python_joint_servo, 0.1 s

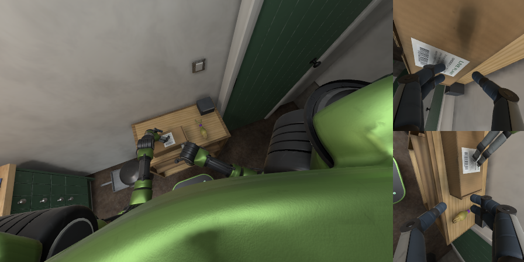R joints -46 -21 116 2 -96 42, 329 -36 195, 61 5 -79, 79 6 62, 44, tips 0 -31 146, 12 30 147, -12 30 147. L joints -11 -8 87 -3 -30 -129, 505 75 123, 22 -52 -83, 90 43 -2, 50, tips 0 34 145, 12 -32 146, -12 -33 147. Torso joints 845. Base. Camera 86 -20 1027, 38 -13 -92, -33 -95 0
right.servo_j([-0.811, -0.369, 2.024, 0.027, -1.678, 0.731])
right.gripper.move(0.044)
right.move_thumb(0.000, -0.031, 0.146)
right.move_index(0.012, 0.030, 0.147)
right.move_middle(-0.012, 0.030, 0.147)
left.servo_j([-0.191, -0.133, 1.514, -0.046, -0.515, -2.253])
left.gripper.move(0.050)
left.move_thumb(0.000, 0.034, 0.145)
left.move_index(0.012, -0.032, 0.146)
left.move_middle(-0.012, -0.033, 0.147)
torso.move(0.845)
base.move(0.000, 0.000, 0.000)

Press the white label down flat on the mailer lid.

right.servo_j([-0.806, -0.386, 2.047, 0.024, -1.685, 0.727])
left.servo_j([-0.191, -0.131, 1.504, -0.051, -0.507, -2.250])
left.move_index(0.012, -0.033, 0.146)
left.move_middle(-0.012, -0.033, 0.146)
